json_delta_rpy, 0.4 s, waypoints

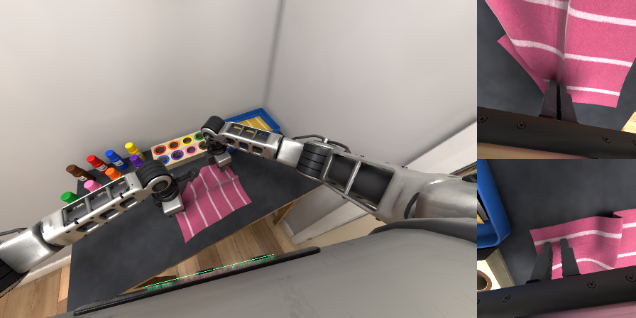R 455 -16 774, 0 0 -100, -94 -33 0, 14. L 326 139 779, 0 0 -100, -97 -24 0, 2. Base. Head -12 55. Camera 110 -15 1314, 56 -12 -82, -21 -98 0

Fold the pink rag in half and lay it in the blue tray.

{"right": {"position": {"x": 11.5, "y": 10.0, "z": -1.1}, "rotation": {"roll": 0.3, "pitch": -0.3, "yaw": 2.8}}, "left": {"position": {"x": 0.5, "y": 0.0, "z": -0.2}, "rotation": {"roll": -0.1, "pitch": -0.1, "yaw": -0.1}, "grip": 0.05}, "head": {"pan": -0.1, "tilt": 0.0}}
